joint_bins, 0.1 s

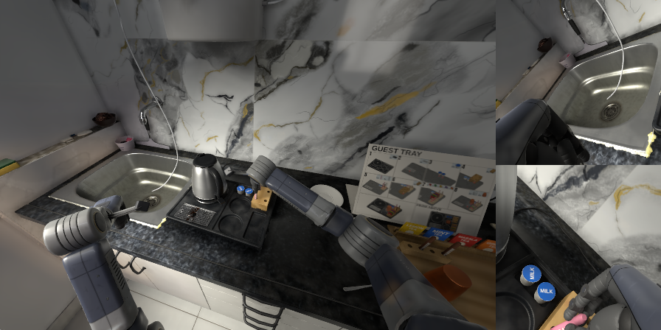R joints 9 65 -66 71 25 -79 56, 634 -16 959, 6 0 -100, 100 -6 6, 1, tips 15 37 124, 24 52 125, 6 54 125, -10 43 56, -22 41 51. L joints 17 19 13 124 -4 -91 -2, 443 395 1006, 21 13 -97, -83 -50 -25, 0, tips 21 -44 80, 17 -48 125, 6 -44 74, -10 -40 66, -22 -39 60. Torso joints 598. Base. Camera 121 3 1473, 80 2 -61, 3 -100 0

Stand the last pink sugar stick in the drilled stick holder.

128 128 128 128 128 129 128 0 128 128 128 128 128 128 128 128 128 128 128 128 128 128 128 128 128 128 128 128 128 128 0 128 128 128 128 128 128 128 128 128 128 128 128 128 128 128 128 128 128 128
